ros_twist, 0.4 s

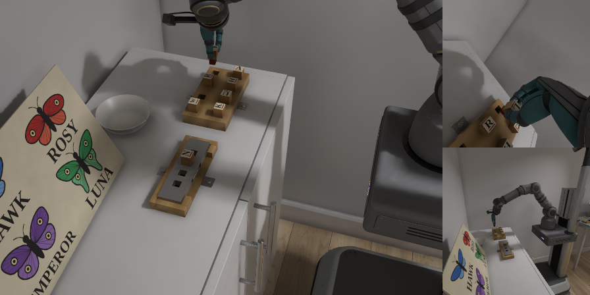R 557 -95 96, 0 0 -100, 15 -99 0, 15, tips 13 25 104, 17 53 105, 3 53 105. Base. Camera 229 804 728, 23 -68 -70, -95 -32 -1

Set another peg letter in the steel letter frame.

twist: {linear: {x: -0.021, y: 0.142, z: 0.010}, angular: {x: -0.01, y: -0.01, z: 1.28}}
gripper: {position: 0.000}
thumb: {thumb_x: 0.000, thumb_y: 0.000, thumb_z: 0.000}
index: {index_x: 0.000, index_y: 0.000, index_z: 0.000}
middle: {middle_x: 0.000, middle_y: 0.000, middle_z: 0.000}
cmd_vel: {linear: {x: 0.000, y: 0.000}, angular: {z: 0.000}}
